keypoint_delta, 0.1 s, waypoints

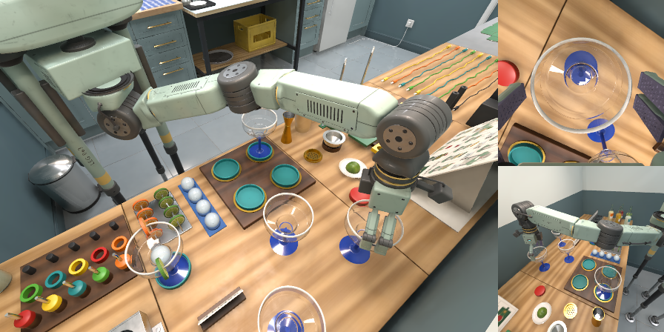R 248 457 240, 12 99 -6, -43 0 -90, 120. Base. Camera 605, -3 74 67, 100 5 0

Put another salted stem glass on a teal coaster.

R500514499500500502500502502 B500500500
